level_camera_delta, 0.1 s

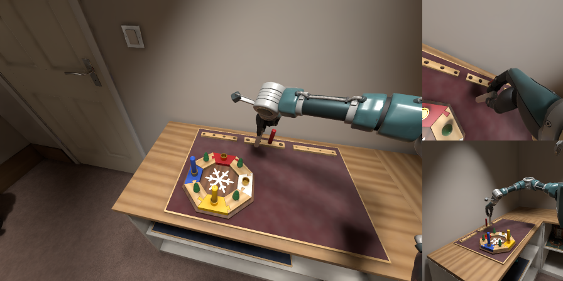R 192 424 491, 0 100 0, 46 0 89, 11, tips 15 32 124, 23 57 125, 6 60 126, -10 42 56, -22 41 51. Base. Camera 608, 0 70 72, 100 0 0

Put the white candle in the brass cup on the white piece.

R474500442499500499489t501517495i499493497m500491496r500500500l500500500 B500500500
